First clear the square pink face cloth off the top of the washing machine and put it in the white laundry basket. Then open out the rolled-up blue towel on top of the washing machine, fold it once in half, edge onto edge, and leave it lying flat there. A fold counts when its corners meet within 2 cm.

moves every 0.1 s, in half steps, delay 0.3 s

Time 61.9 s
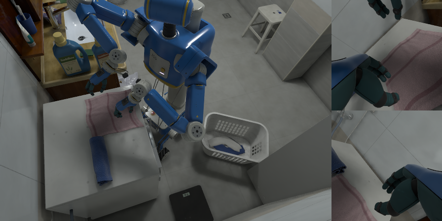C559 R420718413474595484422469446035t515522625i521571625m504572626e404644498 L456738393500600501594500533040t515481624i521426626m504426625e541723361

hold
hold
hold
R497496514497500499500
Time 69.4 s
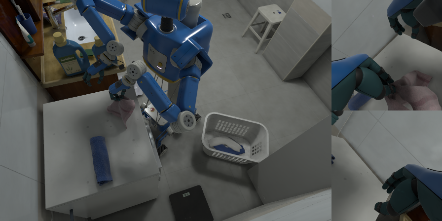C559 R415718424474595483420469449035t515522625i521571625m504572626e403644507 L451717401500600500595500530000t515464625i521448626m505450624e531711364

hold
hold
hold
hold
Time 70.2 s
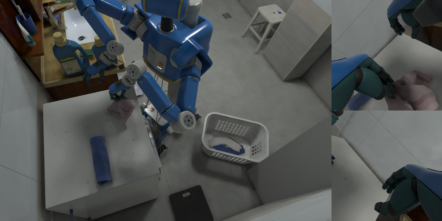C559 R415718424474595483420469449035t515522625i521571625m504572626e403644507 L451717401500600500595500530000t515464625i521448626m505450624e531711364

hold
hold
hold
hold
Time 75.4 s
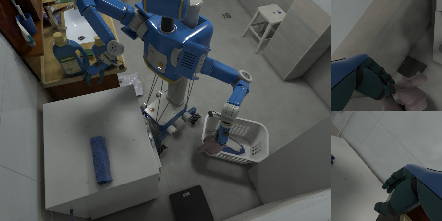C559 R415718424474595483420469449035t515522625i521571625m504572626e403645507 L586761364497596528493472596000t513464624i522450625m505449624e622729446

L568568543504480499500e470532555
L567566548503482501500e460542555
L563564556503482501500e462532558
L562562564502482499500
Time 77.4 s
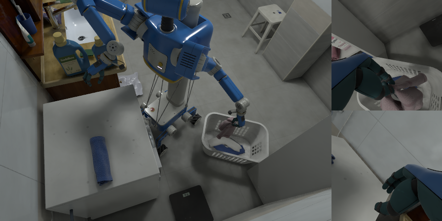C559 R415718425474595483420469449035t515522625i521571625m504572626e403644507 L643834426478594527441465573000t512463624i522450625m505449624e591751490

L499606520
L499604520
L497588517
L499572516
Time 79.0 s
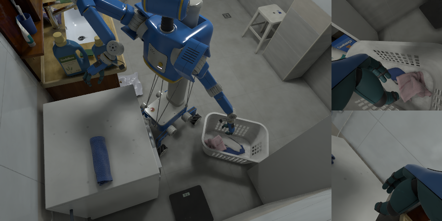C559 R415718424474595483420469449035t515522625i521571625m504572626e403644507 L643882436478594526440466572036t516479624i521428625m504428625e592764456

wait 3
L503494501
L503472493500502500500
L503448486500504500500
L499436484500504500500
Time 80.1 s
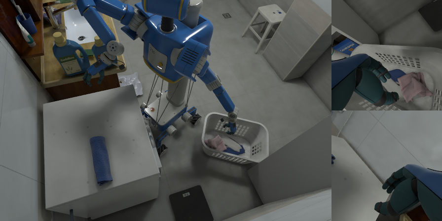C559 R415718424474595483420469449035t515522625i521571625m504572626e403644507 L643874433479594527441465573036t515479624i521428625m504428625e592761468

L479406456497512499500
L472412449497512499500
L463418443497514499500
L454424437496516498500
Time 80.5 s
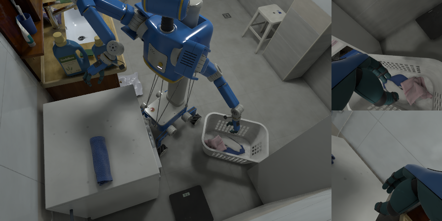C559 R415718425474595483420469449035t515522625i521571625m504572626e403644507 L642854426481594528446466577036t515479624i521428625m504428625e593754482

L446430433494516499500
L443434432494516499500
L442434431494518499500e505504489
L438434428494518499500
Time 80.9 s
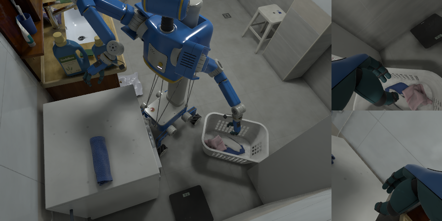C559 R415718425474595483420469449035t515522625i521571625m504572626e403644507 L635836414485595528454468583036t515479624i521428625m504428625e594750487

L439434430494518499500
L441436432494518499500
L442434431494518499500
L441434432494516499500
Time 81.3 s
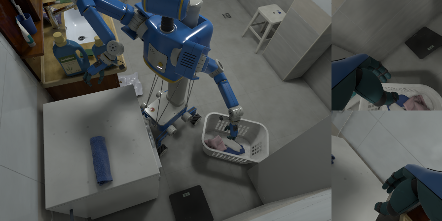C559 R415718425474595483420469449035t515522625i521571625m504572626e403645507 L623823400490596526464472589036t515479624i521428625m504428625e595751485

L441434432496516501500
L441436432496518501500
L441434432494518499500
L439432433494518499500
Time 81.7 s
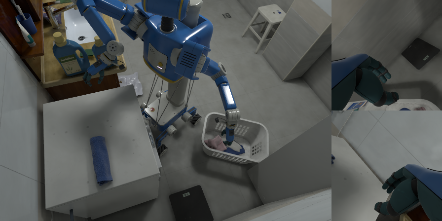C559 R415718424474595483420469449035t515522625i521571625m504572626e403645507 L610809385494597523476476594036t515479624i521428625m504428625e599751479

L438432438493518500500
L434432443493520500500
L430432449493522500500
L429430454493522500500
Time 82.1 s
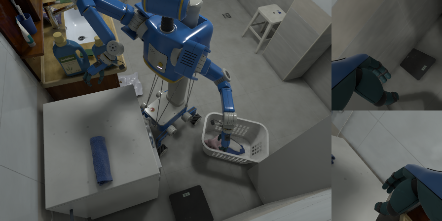C559 R415718424474595483420469449035t515522625i521571625m504572626e403645507 L598796370498598520488479597036t515479624i521428625m504428625e604752466

L427428458491522501500
L423428463490524502500
L420428468490524502500
L419428471491524501500
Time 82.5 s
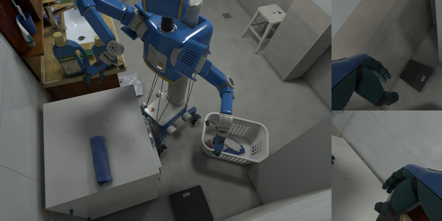C559 R415718424474595483420469449035t515522625i521571625m504572626e403645507 L584782358501599516503484599036t515479624i521428625m504428625e608751451

L420426473490526502500
L420428473491526504500
L419428474491526504500
L419426474491526504500e478484416
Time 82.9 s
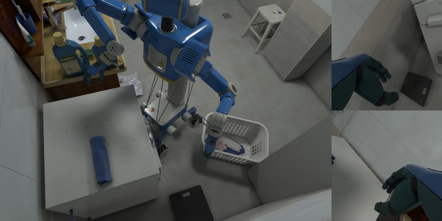C559 R415718424474595483420469449035t515522625i521571625m504572626e403645507 L567767350502600508520491598036t515479624i521428625m504428625e608750436

R501498502 L419428474491526504500e474482416
R502498499 L417430472492526506500
R504500492 L417436472490526507500
R507502483i500501500m500501499 L416442473490526507500i500499500
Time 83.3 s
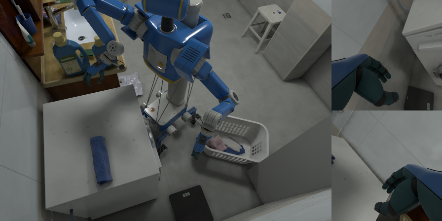C559 R415718424474595483420469449035t515522625i521571625m504572626e403644507 L552754344501600502536498593036t515479624i521428625m504428625e606746419

R509506472497502499500 L411452474490526507500
R513508459m500501500 L407460474492526506500t500501500m500499500
R517510447496502498500t500499499i500501500m500501500 L401470473491524508500i500499500
R520512438494500499500 L401480473491524508500
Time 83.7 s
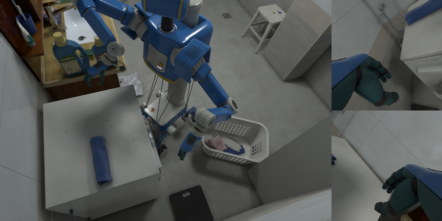C559 R416718422474595483420469449035t515522625i521571625m504572625e403645504 L532740337497600495555506583036t515479624i521428625m504428625e599741402

R525516427494500499500t500498500i500502500m500501500 L400488475491526508500t500501500i500499500m500499500
R528518417494502499500m500502500 L398492476491526508500t500501500i500499500
R529518412494502499500t500498500 L395496475492524510500t500502500i500498500m500499500
R531518411494502499500i500501500 L392500475492524510500i500499500
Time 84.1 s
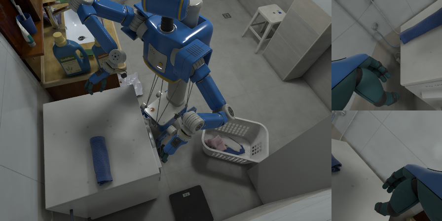C559 R419721411475595481419469451037t515521624i521573625m504573625e406647493 L511734331491599491569513571038t515479624i521427625m504427625e590736388

R531518411492502498500t500498500i500501500m500501500 L391500476494526512500t500502500i500498500m500498500
R531520411i500502500m500501500 L391500476494526512500i500499500
R529518412494500499500m500502500 L392500475495526511500t500502500i500498500m500498500
R529518412494500499500t500499500 L394500476495524511500i500499500e406504477
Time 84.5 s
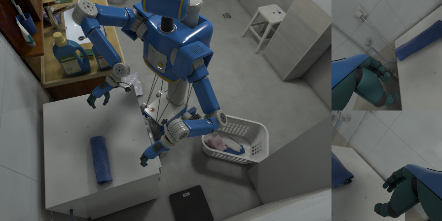C559 R425725392475594479418468453040t515519624i521574625m504575625e412653476 L489733325483598488580521557040t515481624i521425625m504426625e576735379

R531518411492502498500t500498500i500501500 L394500476494524512500i500499500m500499500
R529518412492502498500i500501500m500501500 L392500475494524512500
R523512435 L420498483496520508500
R509504472 L462498495
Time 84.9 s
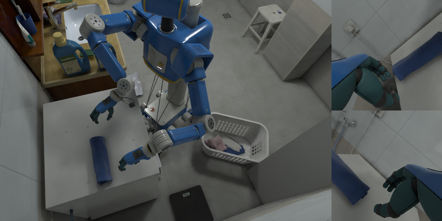C559 R432730372476594476417467455043t515518624i521576625m504576625e422661461 L466733319474596489587528540044t515483624i521424625m504424625e559735373

L492496503499502503500
hold
hold
R499498503
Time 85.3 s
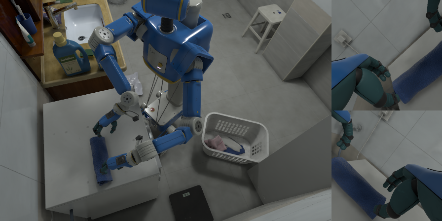C559 R436734358476593473416466457046t515516624i521577625m504577625e431669453 L450734314468594490590533527045t515483624i521423625m504423626e544733370

hold
hold
R499498503
L501496504
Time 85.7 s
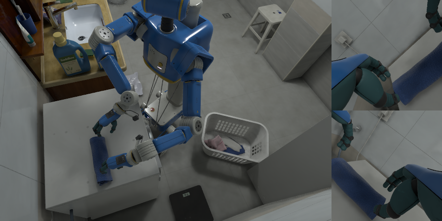C559 R436733358476593473416466457046t515516624i521577625m504577625e431668453 L450733314467594490590534528045t515483624i521423625m504423626e544733371

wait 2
R483524497 L484526494
R467552491 L468552488
R460564489 L461562486
R466556490 L465556488
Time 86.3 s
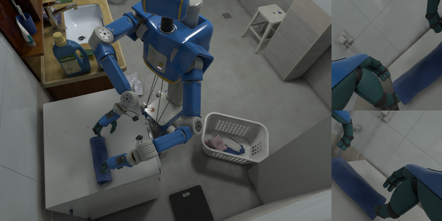C559 R436734358476593473416466457046t515516624i521577625m504577625e431669453 L450734314467594490590534528045t515483624i521423625m504423626e544733371

R478542496498502501500 L477544494
R486534500 L487534499
R490528500 L491528501
R490526500 L490526500
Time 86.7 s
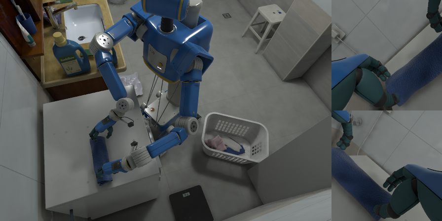C559 R429746356476593473416466457046t515516624i521577625m504577625e430677451 L443746311467594491590534528045t515483624i521423625m504423626e538736372

R494516502 L493516500
hold
hold
Rt500506500i500495500m500496500 Lt501495500i500504500m500505500
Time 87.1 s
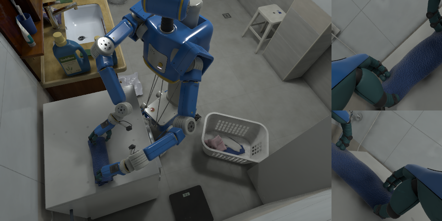C559 R426753355475593473416465458046t515516624i521577625m504577625e430682450 L440753310467594490590534528045t515483624i521423625m504423625e536738374

hold
Ri500495500m500496500 Lt500495500i500504500m500505500
Rt500505500i500495500m500496500 Lt500495500i500504500m500506500
Ri500495500m500496500 Li500504500
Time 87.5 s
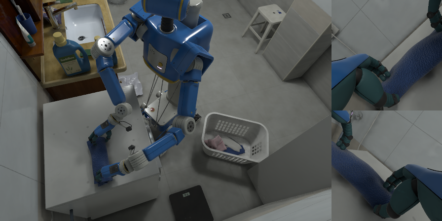C559 R426754355475593472416465458044t515517624i521576625m504577625e430682450 L440754310467594490590535528043t515482624i521424625m504424625e536738374

Rt500504500i500495500m500496500 Lt500496500i500504500m500506499
Rt500505500i500495500m500496500 Lt500495500i500504500m500506499
Rt500505500i500495500m500496500 Lt500495500i500505500m500506499
Rt500505500i500494500m500495500 Lt500494500i500505500m500506500
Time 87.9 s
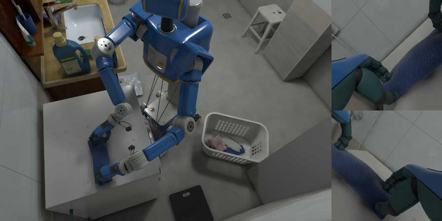C559 R426754355475593472416465458032t515523625i521570625m504571625e430682450 L440754310467594490590535528034t515477625i521428625m504429626e536738374

Rt500506500i500494500m500495500 Lt500494500i500505500m500506500
Ri500493499m500495500 Lt500493500i500506500m500506500
Rt500507499i500492499m500495500 Lt500493499i500506500m500507499
Rt500508499i499493499m500495500 Lt499492499i500507499m500507499
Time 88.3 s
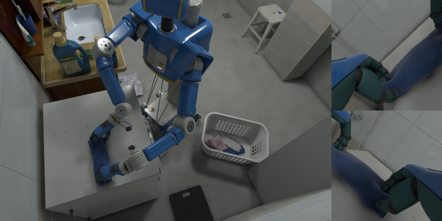C559 R426753355475593472416465458024t515527625i521566626m504567625e430682450 L440753310467594490590535528027t515474625i521431626m504433626e536738374

Ri499493499m500494499 Lt499493499i500508499m500507499
Rt499502499i499493499m500494499 Lt500494499i500507499m500507499
Ri500493499m500494499 Lt500498499i500506500m500507499
Ri500498499m500494500 Li500507499m500505499
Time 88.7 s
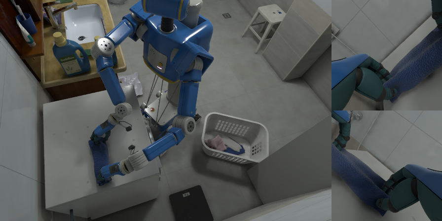C559 R426753355475593472416465458016t516530625i522560626m504562626e430682450 L440753310467594490590535528016t515469625i521436626m504439626e536738374

Rm500494499 Li499508499m500502499
Rt500504499m500494499 Li499508499
Rm500493499 Lt501491498i499506498m500504498
Rm500498499 L501502502t502479493i499513494m500509496
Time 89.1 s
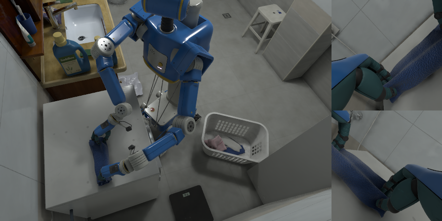C559 R426753355475593472416465458013t515529625i521557626m504557626e430682450 L440753310467594490590535528013t515470625i522441626m504443627e536738374

Rt500516496i499491497m500495497 Lt503469487i498519490m500513494
Rt502527491i499484494m501491495 Lt504467486i498520490m500513494
Rt503534486i499480491m501488494
Ri499481491 Li496518491m501510495
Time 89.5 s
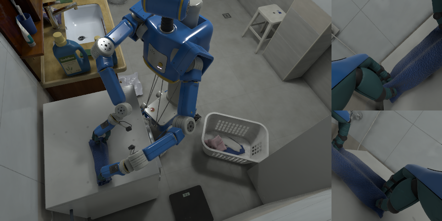C559 R426753355475593472416465458013t516528625i521558626m504555627e430682450 L440753310467594490590535528009t515468625i521445626m504444626e536738374

Rm500488494 Lm502510495
Li495519491m502511495
Ri501481492m500488494 Lt504469486
Rt504530487i503481492 Li496520491
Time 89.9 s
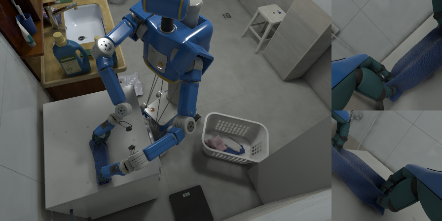C559 R426753355475593473416465458006t517534624i524555625m505554626e430682450 L440753310467594490590535528004t515466624i524447625m503447625e536738374

Rt503531486i500480491 Lt503468486
Rm501488494
Li497521490m500511494
Lm500512494
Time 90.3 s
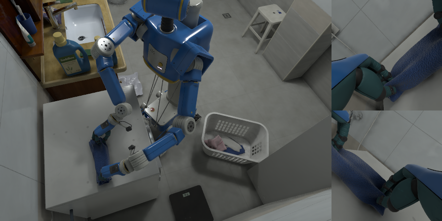C559 R426753355475593473416465458005t518534624i522554625m504553626e430682450 L440753310467594490590535528004t516466624i523446625m505447625e536738374

hold
Lt505467486
R502494503 L502496503i498521490
R509468513503502505500 L507470514499500503500
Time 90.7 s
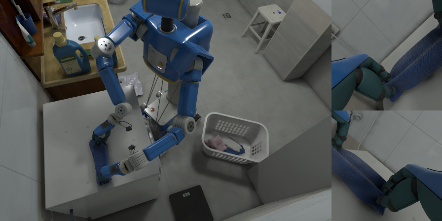C559 R426753355475593472416465458005t518534624i522554625m505553626e430682450 L440753311467594490590535528004t514466624i521447625m503447625e536738374

R515438526507506510500 L517440527497500507500t505467485
R522420536507508514500 L523420537496500508500i498522489
R525418539507508514500 L525416543497500507500
R524422545507506510500 L522420546497500507500m503512494
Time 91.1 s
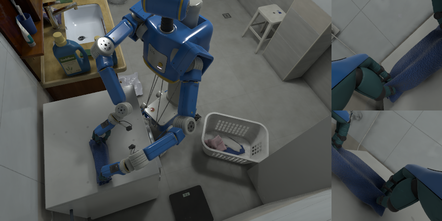C559 R427753355475593473416465458005t518534624i522554625m505553626e430680450 L440753311467594490590535528004t514466625i521446626m502448625e537738374

R520430550505506507500 L520430550499500506500
R518438558503504505500 L518438558
R520442564 L520442564500500500500
R521444568503502501500 L522444570
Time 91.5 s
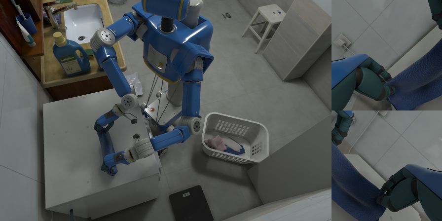C559 R431735363465591480418459460005t518534624i522555625m505553626e432668452 L445736319461591488587541527004t514465624i522446626m502447626e544738373

R518450565 L520448567501500497500
R511468544502500499500 L511466544
hold
hold
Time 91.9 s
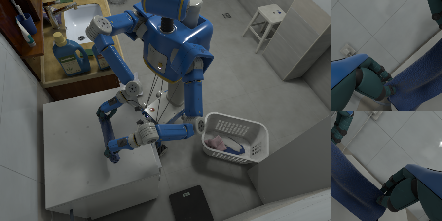C559 R435723376463591482418458461005t518534624i522555625m505553626e430657458 L449724332460591487587542527004t514465625i522446626m503447626e550737373

R500500500
L501498502
hold
hold
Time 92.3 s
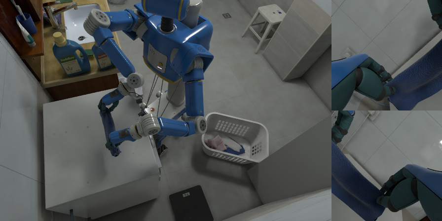C559 R437720381463591482418459461005t518534624i522555625m505553626e428653461 L451720337461591488587540527004t514465625i522446626m503447626e551736372

hold
hold
hold
hold
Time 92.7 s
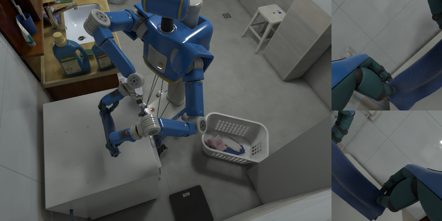C559 R437720381463591483418459461005t518534624i522555625m505553626e428653461 L451720337461591488587541527004t514465625i522446626m503447626e551736372

hold
hold
hold
hold
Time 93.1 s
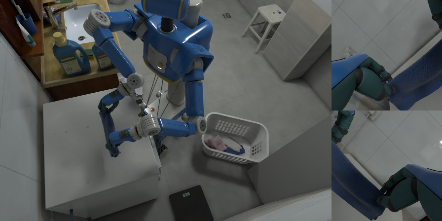C559 R437720381463591483418459461005t518534624i522555625m505553626e428653461 L451720337461591488587540527004t514465625i522446626m503447626e551736372

hold
hold
hold
hold
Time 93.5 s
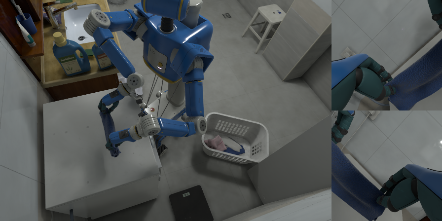C559 R437720381463591483418459461005t518534624i522555625m505553626e428653461 L451720337461591488587540527004t514465625i522446626m503447626e551736372

hold
hold
hold
R496498508 L497498509
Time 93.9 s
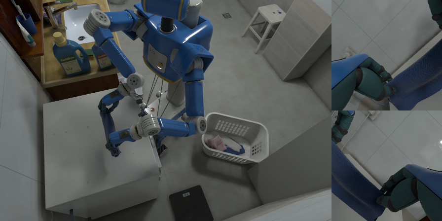C559 R437720381463591483418459461005t518534624i522555625m505553626e428653461 L451720337461591488587540527004t514465625i522446626m503447626e551736372

R477508538501500497500 L479506539
R459520570 L457518571501500497500
R447526588502500496500 L447524588501500494500
R448530590 L449528591i497522490
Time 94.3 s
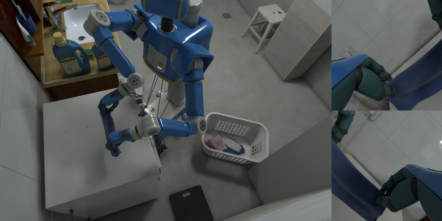C559 R437720381463591483418459461005t518534624i522555625m505553626e428653462 L451720337461591488587541527004t514465625i522446626m503447626e551736373

R463538587501502497500 L463538587
R482550583 L481550581
R505552570m500487494 L505552570t504466485i497522489
R524550556501500502500 L524550559
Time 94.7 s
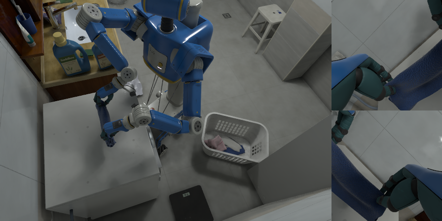C559 R427725397465592483417461460005t518534624i522555625m505553626e417652472 L441726353464592488588538528004t514466625i522446626m503447626e545740375

R545546540501500504500 L543546541499500503500e552542540
R555540527499500506500t501532486 L557542529499502506500e566538542
R560540519e542522444 L560540519m502513494
R557540519499500503500e559506445 L556540517499500503500
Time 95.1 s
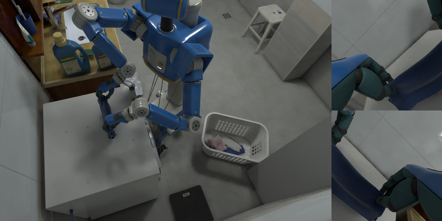C559 R425735411466593483416462461005t518534624i522555625m506553626e412655475 L439735367464592488588538528004t514466625i522447626m503448626e548749381

R551540518499500503500i497480491e573496444 L550540516499500503500
R543538516499500503500t501531486m499488493e565506453 L543538516499500503500
R525524512498500501500t499520492i498490495m499497496e537510472 L526522513t503478492i498511495m501503497
Rt497497499i498509500m498514499 Lt501503499i499488501m501485500
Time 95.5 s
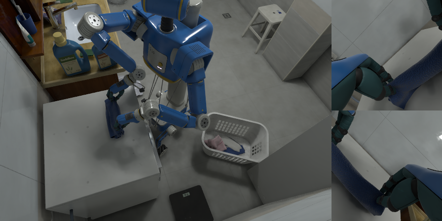C559 R438746416463591482418459461004t518534624i522555625m506553626e421659463 L452746372461591488587541527003t514466625i522447626m503448626e562755390

Rt497481500i498523500m499525499 Lt501520500i500477500m501471501
Rt497477500i499523500m499523499 Lt501524500i500479499m501476499
Rt498481500i498520499m500516499 Li500481498m501485498
Rt499493500i499508500m500506500 Lt500507499i500491499
